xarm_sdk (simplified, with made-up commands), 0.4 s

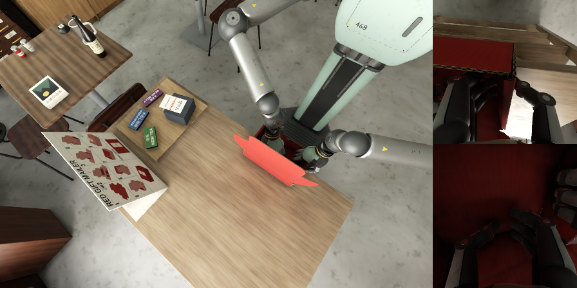R 543 -36 26, 25 33 -91, -9 94 32, 18, tips 0 -18 144, 23 18 147, 0 18 146, -23 18 147. L 493 82 30, 25 -10 -96, 1 99 -10, 21, tips 0 18 143, 23 -25 145, 0 -20 146, -23 -18 146. Base. Camera 865 -19 894, -24 -28 -93, -64 77 -6
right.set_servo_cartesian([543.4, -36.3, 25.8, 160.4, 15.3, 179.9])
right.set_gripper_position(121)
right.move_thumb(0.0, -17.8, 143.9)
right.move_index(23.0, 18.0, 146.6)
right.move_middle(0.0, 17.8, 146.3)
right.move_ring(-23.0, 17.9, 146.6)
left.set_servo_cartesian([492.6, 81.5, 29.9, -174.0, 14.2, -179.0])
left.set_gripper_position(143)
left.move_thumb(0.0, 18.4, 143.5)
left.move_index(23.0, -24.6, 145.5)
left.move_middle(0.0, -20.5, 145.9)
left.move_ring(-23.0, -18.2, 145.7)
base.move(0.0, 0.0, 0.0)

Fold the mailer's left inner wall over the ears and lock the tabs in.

right.set_servo_cartesian([539.3, -36.1, 10.8, 160.1, 14.3, 180.0])
right.set_gripper_position(239)
right.move_thumb(0.0, -35.4, 148.8)
right.move_index(23.0, 18.7, 146.9)
right.move_middle(0.0, 17.6, 146.7)
right.move_ring(-23.0, 18.0, 146.6)
left.set_servo_cartesian([493.6, 82.8, 29.1, -172.5, 13.3, -178.8])
left.set_gripper_position(33)
left.move_thumb(0.0, 1.6, 137.4)
left.move_index(23.0, -19.6, 144.5)
left.move_middle(0.0, -11.4, 143.8)
left.move_ring(-23.0, -8.3, 143.7)
